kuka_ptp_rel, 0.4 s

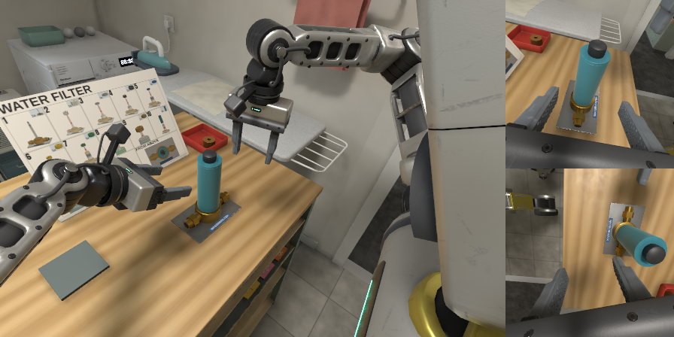R joints 137 49 -117 111 -59 90 130, 380 -211 271, 0 0 -100, 97 25 0, 60. L joints 95 21 -101 78 -30 42 -67, 498 -94 202, -6 -87 -50, -100 7 0, 80. Torso joints 429. Base. Camera 171 179 584, 36 -69 -63, -83 -54 13

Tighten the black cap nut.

END
